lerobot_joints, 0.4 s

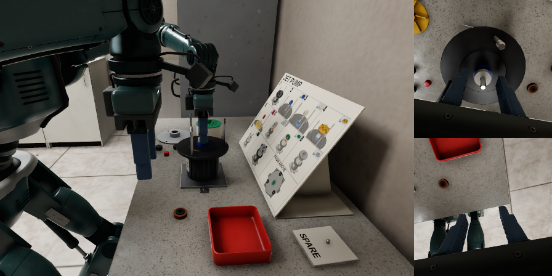R joints 114 62 -98 115 -74 96 -128, 392 -266 217, 0 1 -100, 1 -100 -1, 50. L joints 105 15 -108 83 107 -78 65, 493 34 132, 0 0 -100, 1 -100 0, 44. Torso joints 327. Base. Camera 462 -614 404, 6 92 -40, 100 -6 0
{"right_j1.pos": 113.7, "right_j2.pos": 62.4, "right_j3.pos": -98.3, "right_j4.pos": 115.5, "right_j5.pos": -74.4, "right_j6.pos": 96.4, "right_j7.pos": -127.6, "right_grip.pos": 45, "left_j1.pos": 105.3, "left_j2.pos": 14.9, "left_j3.pos": -108.3, "left_j4.pos": 83.0, "left_j5.pos": 106.6, "left_j6.pos": -78.1, "left_j7.pos": 64.7, "left_grip.pos": 40, "t1.pos": 326.9, "forward.pos": 0.0, "left.pos": 0.0, "turn_left.pos": 0.0}

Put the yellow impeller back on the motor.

{"right_j1.pos": 113.7, "right_j2.pos": 62.3, "right_j3.pos": -98.3, "right_j4.pos": 115.5, "right_j5.pos": -74.4, "right_j6.pos": 96.3, "right_j7.pos": -127.5, "right_grip.pos": 45, "left_j1.pos": 110.9, "left_j2.pos": 16.7, "left_j3.pos": -105.9, "left_j4.pos": 81.6, "left_j5.pos": 111.2, "left_j6.pos": -83.8, "left_j7.pos": 61.4, "left_grip.pos": 40, "t1.pos": 327.1, "forward.pos": 0.1, "left.pos": 0.0, "turn_left.pos": 0.0}
